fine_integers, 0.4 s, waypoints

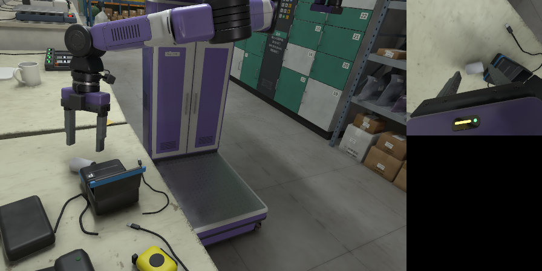R 452 -602 79, 17 -12 -98, 62 79 1, 76. Camera 1123 -610 470, -77 42 -48, 42 90 11
45183,-60242,7914,9618,27757,-930,7599

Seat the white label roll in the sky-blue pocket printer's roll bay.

46050,-60922,2643,9136,27985,-1022,7599
